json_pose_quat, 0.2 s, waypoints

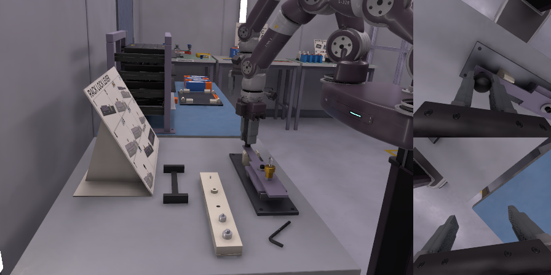R 305 -441 169, -1 1 -100, 88 -47 -1, 94. L 339 -196 77, 0 0 -100, -32 95 0, 30. Base. Camera 603 834 419, -12 -94 -31, -99 11 5
{"right": {"position": [0.305, -0.441, 0.169], "rotation": [0.006, -0.857, -0.516, 0.000], "gripper": 0.094}, "left": {"position": [0.339, -0.196, 0.077], "rotation": [0.001, -0.162, 0.987, -0.001], "gripper": 0.030}, "base": [0.000, 0.000, 0.000]}

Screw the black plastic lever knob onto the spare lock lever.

{"left": {"position": [0.339, -0.197, 0.076], "rotation": [0.000, 0.068, 0.998, 0.000], "gripper": 0.000}}
